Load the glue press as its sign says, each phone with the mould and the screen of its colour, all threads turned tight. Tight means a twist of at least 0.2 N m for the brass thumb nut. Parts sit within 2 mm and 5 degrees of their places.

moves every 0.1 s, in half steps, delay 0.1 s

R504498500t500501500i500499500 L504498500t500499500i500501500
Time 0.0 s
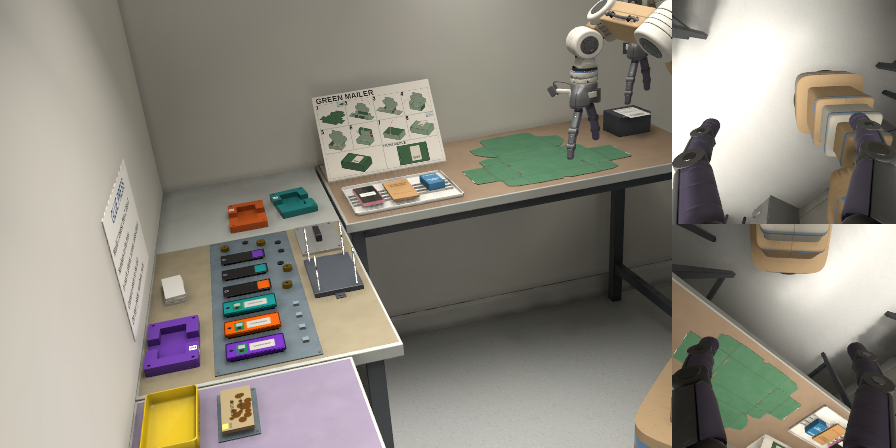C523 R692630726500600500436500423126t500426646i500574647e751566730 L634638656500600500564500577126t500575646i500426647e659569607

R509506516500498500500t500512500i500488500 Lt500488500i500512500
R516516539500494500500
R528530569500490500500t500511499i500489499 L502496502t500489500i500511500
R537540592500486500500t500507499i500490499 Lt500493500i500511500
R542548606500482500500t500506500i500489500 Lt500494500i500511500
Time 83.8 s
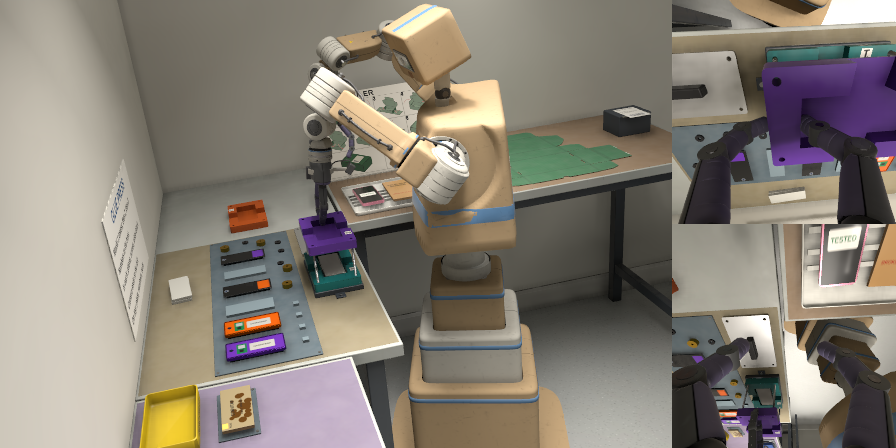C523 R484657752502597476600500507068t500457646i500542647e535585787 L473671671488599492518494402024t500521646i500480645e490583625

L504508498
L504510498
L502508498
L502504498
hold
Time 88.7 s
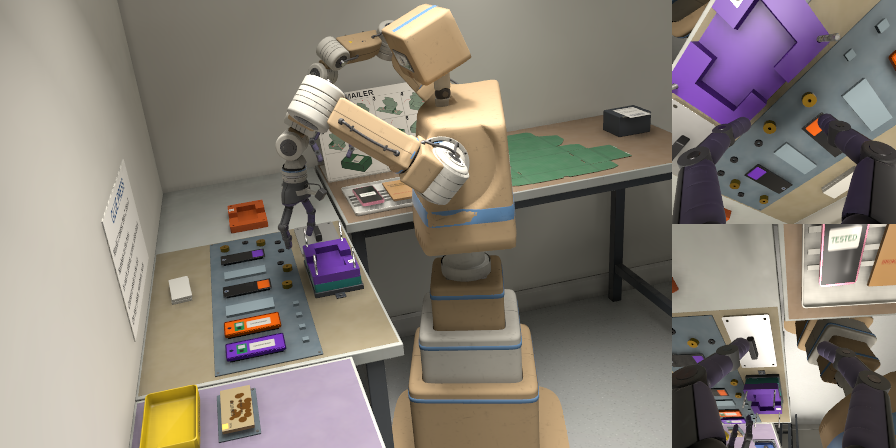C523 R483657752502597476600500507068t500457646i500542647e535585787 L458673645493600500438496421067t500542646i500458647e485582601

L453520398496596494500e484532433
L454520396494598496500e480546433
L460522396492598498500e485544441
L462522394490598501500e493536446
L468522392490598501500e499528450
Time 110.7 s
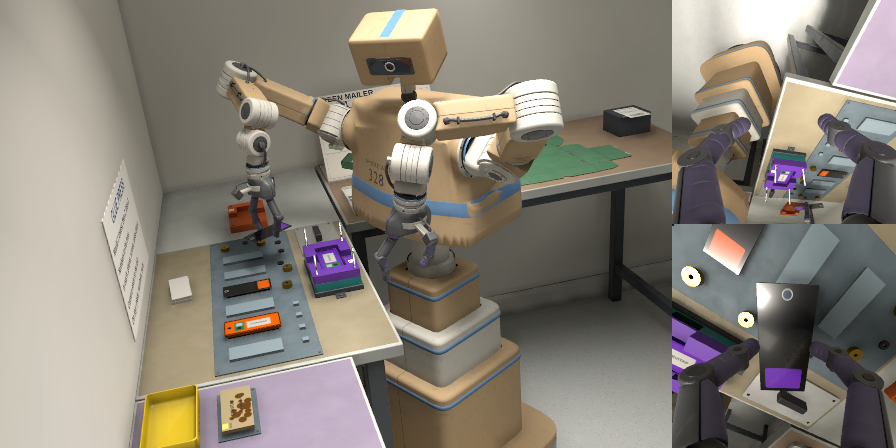C523 R440676674499600500427499568049t500468646i500533646e428588723 L518657560489597522411500455068t500543646i500458647e580586557

R613468434500420498500e547464407
R613468434500420498500e555468409
R603490438500426498500e551484409
R587528447500436496500e541510408
R562556463500454496500
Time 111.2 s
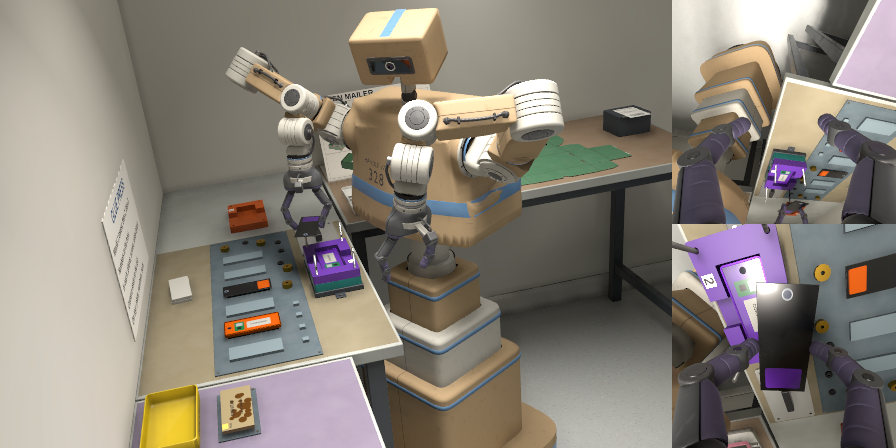C523 R470670655499600500400499498049t500468646i500533646e443579694 L518657560489597522411500455068t500543646i500458647e580586557

R531570482498476498500
R512564497498492498500
R504546502
R502526502
hold
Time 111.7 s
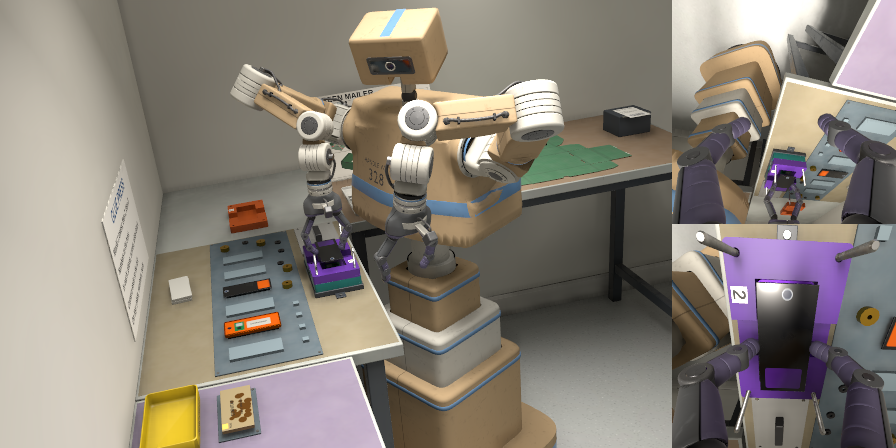C523 R477685651500600501402500482049t500468646i500533646e443588684 L518657560489597522411500455068t500543646i500458647e580586557

hold
hold
hold
hold
R500506506i500494499
R500512508t500503499
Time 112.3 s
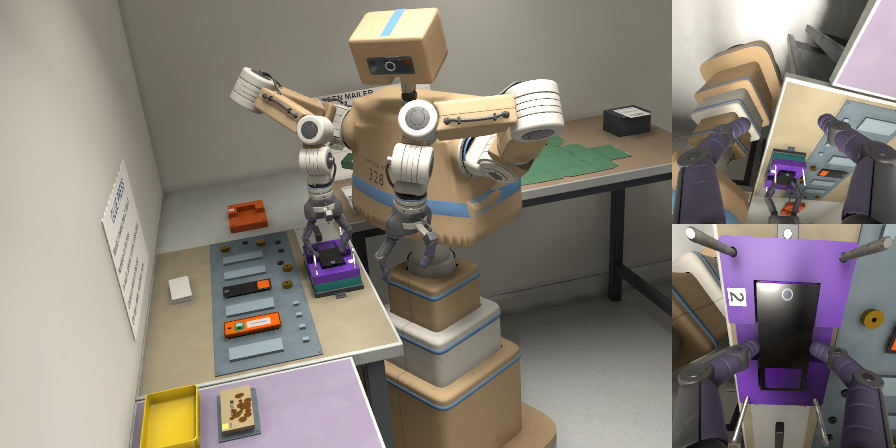C523 R477686651500600500402500482049t500468646i500533646e443588684 L518657560489597522411500455068t500543646i500458647e581586557

R500514506t500503500i500495500
R500510504
hold
hold
Rt500503499i500496499
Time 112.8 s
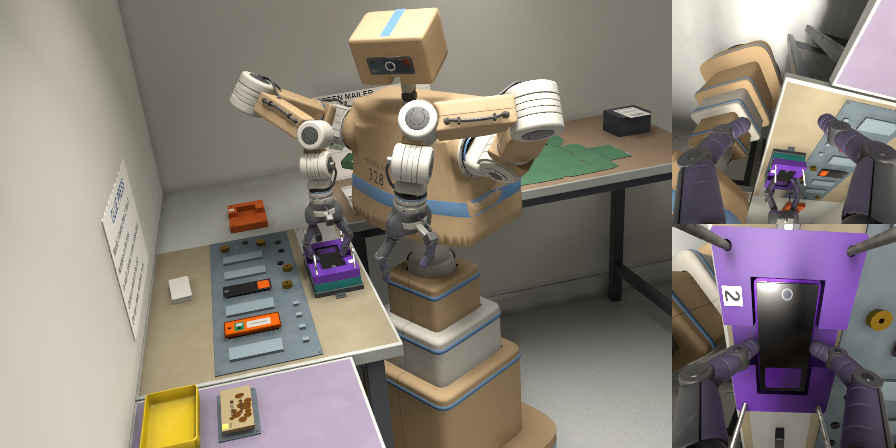C523 R477689651500600500402500482049t500467646i500534647e442590683 L518657560489597522411500455068t500543646i500458647e580586557

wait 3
Rt500502500i500497500
Rt500501500i500499500
R500496502t500499500i500501500
R500494502t500497500i500503500
Rt500495500i500505500
Rt500494500
